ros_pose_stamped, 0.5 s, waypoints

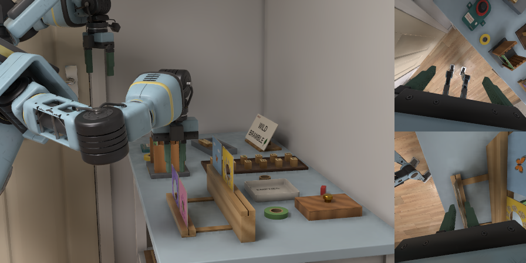R 349 -471 906, 0 0 -100, 85 -53 0, 22. L 480 53 1091, 0 0 -100, 0 -100 0, 110. Base. Camera -550 -1553 1317, 65 72 -22, 74 -67 -2
right_pose: {position: {x: 0.3486, y: -0.4709, z: 0.9063}, orientation: {x: -0.873, y: -0.487, z: 0.000, w: 0.001}}
right_gripper: {position: 0.0221}
left_pose: {position: {x: 0.4804, y: 0.0534, z: 1.0909}, orientation: {x: -1.000, y: 0.000, z: 0.000, w: 0.000}}
left_gripper: {position: 0.1100}
base: {forward: 0.0000, left: 0.0000, turn_left: 0.000}

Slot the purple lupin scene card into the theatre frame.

right_pose: {position: {x: 0.3487, y: -0.4707, z: 0.8943}, orientation: {x: -0.874, y: -0.487, z: -0.001, w: -0.003}}
left_pose: {position: {x: 0.4805, y: 0.0533, z: 1.0912}, orientation: {x: -1.000, y: 0.000, z: 0.000, w: 0.000}}
base: {forward: 0.0001, left: 0.0000, turn_left: 0.000}
